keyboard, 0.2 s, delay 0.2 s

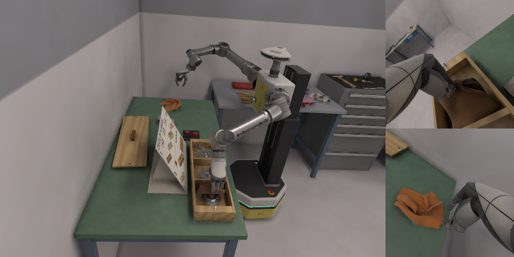R -49 702 1890, 0 100 1, -100 0 7, 15, tips 15 29 134, 16 73 135, 7 47 80, -11 43 71. L 147 786 804, 0 100 0, -4 0 100, 0, tips 17 -43 133, 18 -59 134, 7 -49 68, -11 -46 60. Base. Camera 866, 4 51 86, 100 -7 0

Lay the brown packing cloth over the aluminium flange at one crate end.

R> x1 L> d1 f6 s7
